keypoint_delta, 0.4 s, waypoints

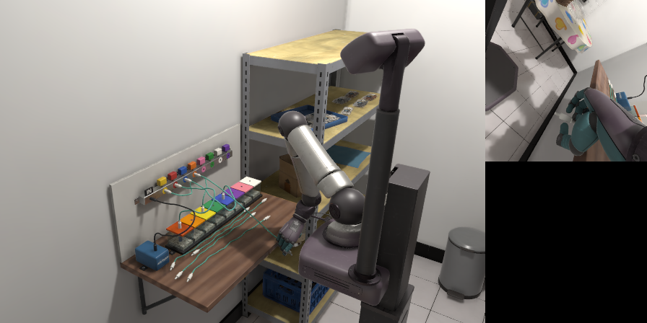R 176 1036 1436, -27 95 14, -47 0 -88, 11, tips 17 28 107, 18 66 108, 6 43 74, -10 40 66, -21 39 60. Base. Camera 1854, 0 41 91, 100 0 0

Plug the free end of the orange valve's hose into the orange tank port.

R500500500496500493504500508t500505500i500492500m500500501r500500500l500500500 B500501500
